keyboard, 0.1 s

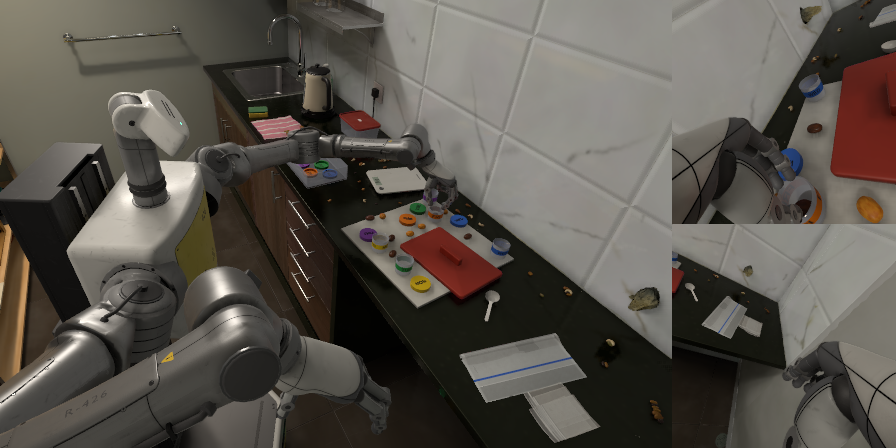R 12 539 297, 0 100 0, 100 0 0, 104, tips 9 -10 133, 25 112 135, 6 113 135, -11 113 131. L 362 783 1130, 1 100 0, -97 1 25, 25, tips 15 -30 134, 26 -71 135, 7 -72 135, -11 -43 70. Base. Camera 855, 2 61 79, 100 -4 0

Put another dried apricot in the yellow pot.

L> a16 r5 z2
